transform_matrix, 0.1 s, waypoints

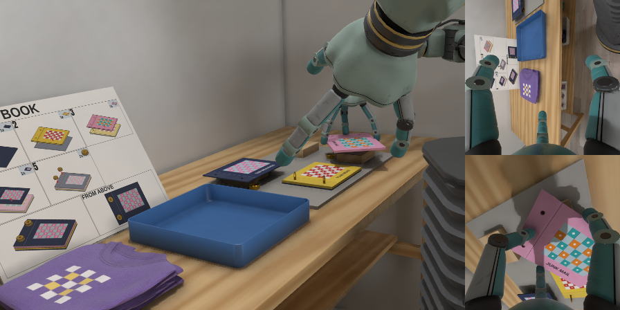R 322 -589 77, 2 -16 -99, -14 98 -17, 104, tips 0 -23 147, 70 35 147, -70 35 147. L 405 289 283, 33 -66 -68, -91 -2 -41, 142, tips 0 82 147, 71 -41 147, -71 -41 147. Base. Camera 441 946 411, 13 -96 -24, -99 -12 -5
right matrix: -0.990 -0.141 0.024 0.322 -0.143 0.976 -0.164 -0.589 0.000 -0.166 -0.986 0.077; gripper: 0.104; thumb: 0.000 -0.023 0.147; index: 0.070 0.035 0.147; middle: -0.070 0.035 0.147
left matrix: -0.255 -0.910 0.327 0.405 -0.753 -0.025 -0.657 0.289 0.606 -0.414 -0.679 0.283; gripper: 0.142; thumb: 0.000 0.082 0.147; index: 0.071 -0.041 0.147; middle: -0.071 -0.041 0.147
base: 0.000 0.000 0.000

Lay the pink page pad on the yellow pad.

right matrix: -0.776 -0.621 0.111 0.361 -0.631 0.765 -0.131 -0.552 -0.004 -0.172 -0.985 0.077; gripper: 0.088; index: 0.049 0.031 0.152; middle: -0.048 0.031 0.152
left matrix: -0.256 -0.909 0.328 0.405 -0.753 -0.025 -0.658 0.289 0.606 -0.415 -0.678 0.283
